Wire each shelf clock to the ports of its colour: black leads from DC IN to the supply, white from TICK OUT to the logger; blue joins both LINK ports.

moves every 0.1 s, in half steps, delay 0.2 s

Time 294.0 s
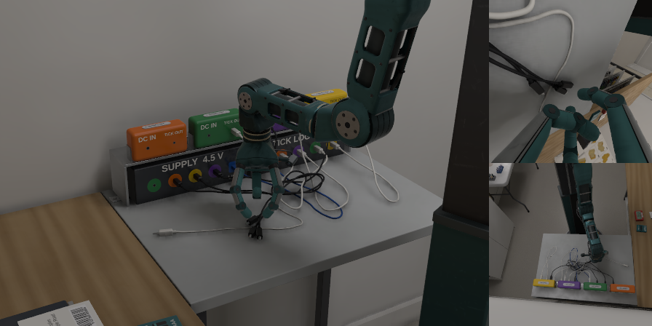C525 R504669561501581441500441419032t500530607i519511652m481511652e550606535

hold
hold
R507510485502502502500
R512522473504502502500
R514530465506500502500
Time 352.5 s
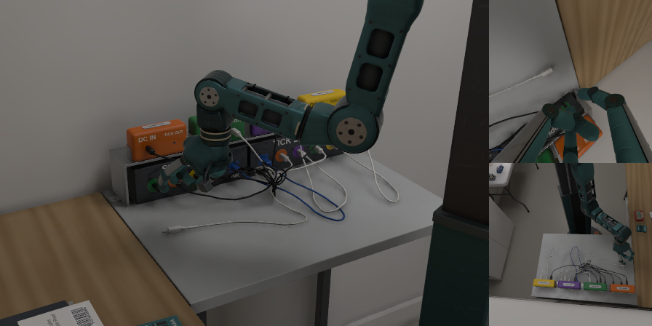C525 R462656558438576521428435523032t500529606i519511652m481511652e547606530

R509546511500442498500
R509544509502444496500
R509540509502448496500
R505532508500458498500
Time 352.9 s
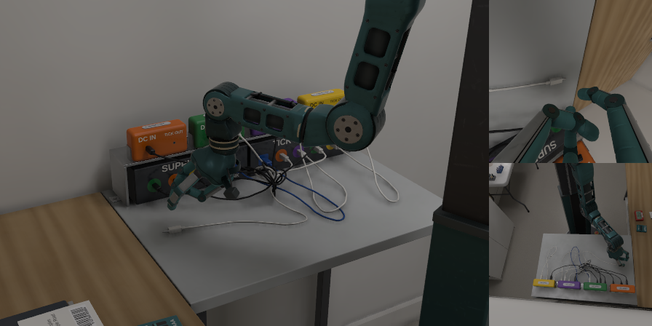C525 R463664560436577497423436496032t500529606i519511652m481511652e546606532

R504524504500470500500
R502512502502484500500
hold
hold
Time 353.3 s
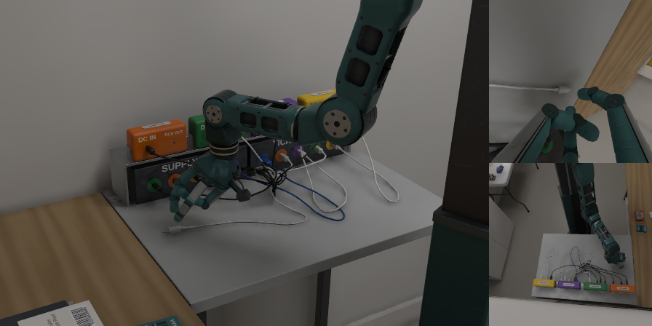C525 R465671561440578479427437475032t500529606i519511652m481511652e543605535

hold
hold
hold
R496512506500496500500
R493522511498490500500
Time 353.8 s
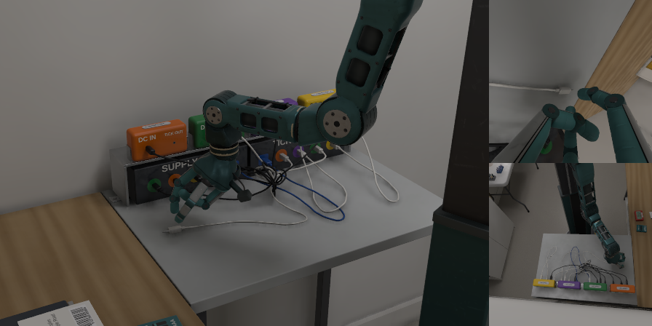C525 R465671560440578480426437475032t500529606i519511652m481511652e543605535

R493530511498490500500
R496532506500494500500
R498530504
R500524500
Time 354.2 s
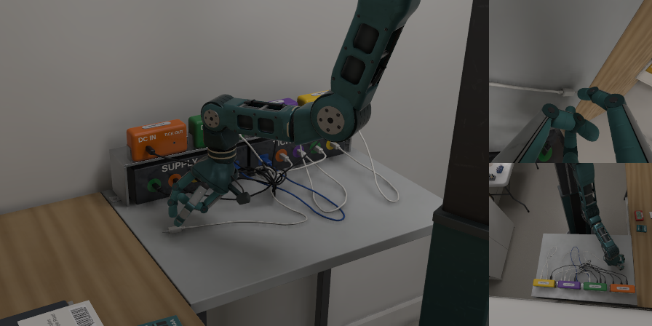C525 R464675562442578476428437471032t500529606i519511652m481511652e540604537

R500514500
hold
hold
hold
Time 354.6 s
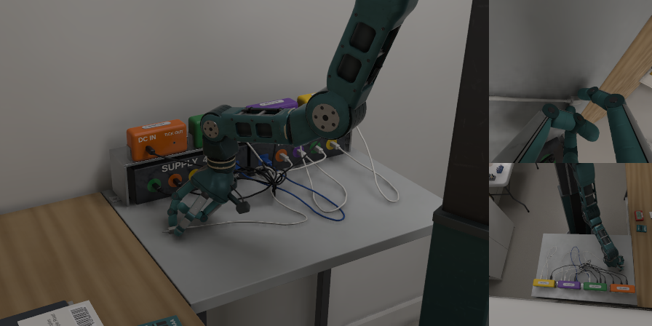C525 R463680562442578476428437471032t500529606i519511652m481511652e538604539

Ri491495500m508495500
R502500500500498500500i484491495m516491495
Ri483490494m516491494
Ri481489489m518490490
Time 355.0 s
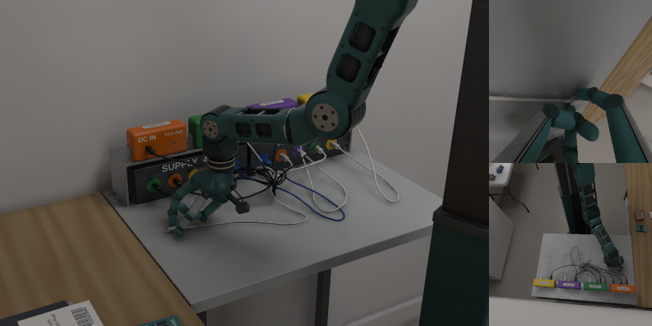C525 R463680562442578476428437470028t500529606i516510653m484509653e538604539

Ri480488487m519489488
R500502500i480488486m519489487
hold
hold
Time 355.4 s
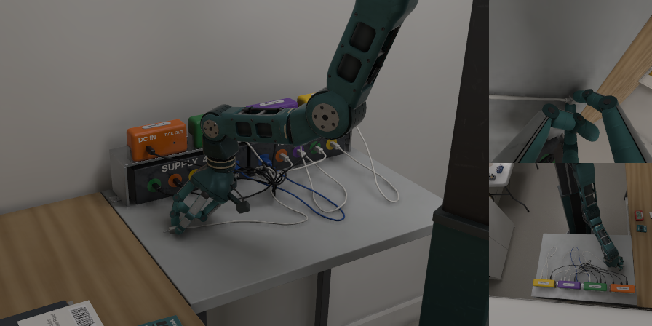C525 R463679562442577475429437470020t500529607i512507652m489506651e538604539

Rt500500499
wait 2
R504486498500504498500
R508470495500508498500
R510454493500518502500
R514446493498530504500
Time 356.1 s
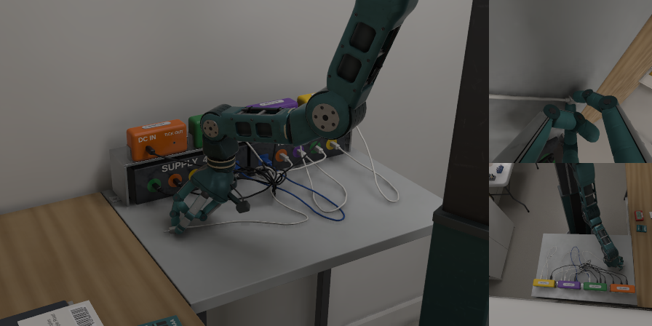C525 R464677562442578476428437471020t500529605i512507652m490506651e540604537

R518440495498544504500
R520440497498552506500
R520442497498556506500
R516444501500558506500
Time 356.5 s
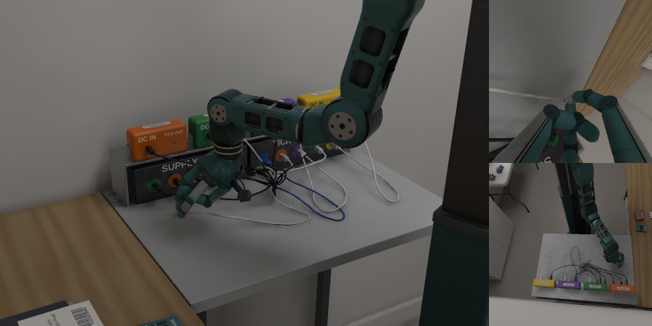C525 R467666561436577491424436490020t500529606i512507652m490506651e549607531

R513450507500558504500
R511458515500558504500
R506466526500558502500
R502470532500558502500
